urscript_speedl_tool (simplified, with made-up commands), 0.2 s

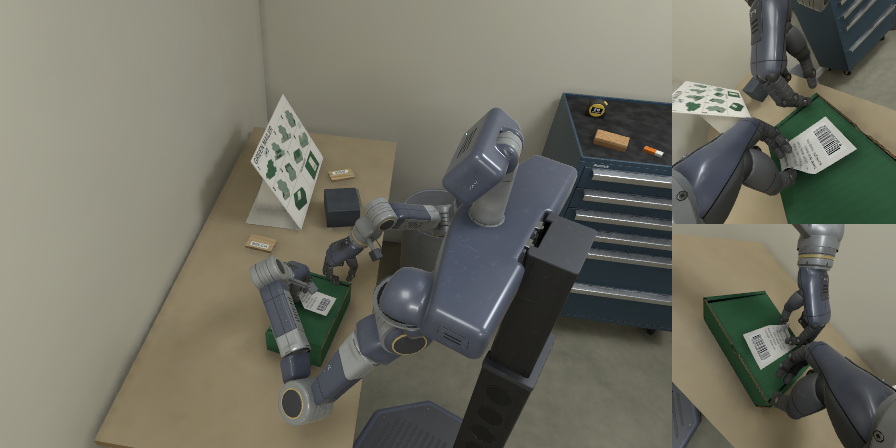R 43 1120 999, 10 99 1, -99 10 -9, 19, tips 15 30 124, 24 64 125, 6 63 125, -10 40 66, -21 39 60. L -76 1143 962, 2 100 5, -39 5 -92, 22, tips 15 -28 125, 24 -66 125, 6 -66 125, -10 -40 66, -21 -39 60. Base. Camera 1241, 1 68 74, 100 -2 0

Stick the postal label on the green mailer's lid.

right: speedl(in_tool([0.017, 0.007, 0.003, 0.00, 0.00, 0.00]), a=5)
right: rq_move(206)
right: set_thumb([0.000, 0.000, 0.000])
right: set_index([0.000, 0.000, 0.000])
right: set_middle([0.000, 0.000, 0.000])
right: set_ring([0.000, 0.000, 0.000])
right: set_little([0.000, 0.000, 0.000])
left: speedl(in_tool([0.000, 0.001, 0.004, -0.07, 0.00, 0.00]), a=5)
left: rq_move(195)
left: set_thumb([0.000, 0.000, 0.000])
left: set_index([0.000, 0.000, 0.000])
left: set_middle([0.000, 0.000, 0.000])
left: set_ring([0.000, 0.000, 0.000])
left: set_little([0.000, 0.000, 0.000])
set_base([0.000, 0.000, 0.00])
